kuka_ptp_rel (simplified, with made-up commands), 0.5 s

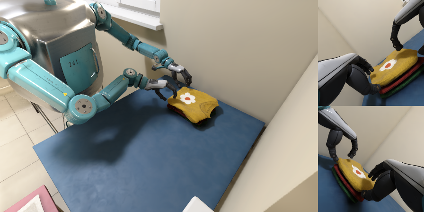R joints 57 0 -83 87 -24 -74 86, 548 115 86, 56 15 -82, 82 9 57, 42, tips 15 18 124, 21 75 125, 4 75 125. L joints 25 48 -28 103 39 -20 15, 590 248 86, 51 -28 -82, -77 28 -57, 42, tips 15 -18 124, 21 -75 125, 4 -75 126. Torso joints 255. Base. Camera 711 -536 598, -24 72 -65, 94 34 3

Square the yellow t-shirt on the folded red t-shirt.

R: PTP_REL {A1 2.83, A2 0.12, A3 3.69, A4 5.90, A5 8.13, A6 -5.34, A7 -6.02}
R: GRIP(42.5)
L: PTP_REL {A1 3.50, A2 2.88, A3 1.09, A4 5.62, A5 2.30, A6 -10.55, A7 3.11}
L: GRIP(42.1)
SET_torso({t1 -1.1})
